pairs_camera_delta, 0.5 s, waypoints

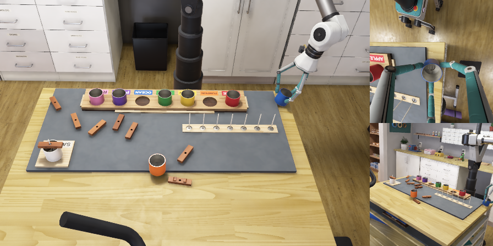R 402 -113 1390, -29 67 68, 84 52 -15, 52, tips 0 -31 200, 28 17 200, -28 16 200. Base. Camera 1818, 3 -69 -72

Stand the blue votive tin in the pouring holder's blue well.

position x=+3 y=-13 z=-13 grip=-16 thumb thumb_x=+0 thumb_y=+5 thumb_z=-1 index index_x=-7 index_y=-4 index_z=-2 middle middle_x=+7 middle_y=-4 middle_z=-2 | base forward=+0 left=+0 turn_left=+0.0
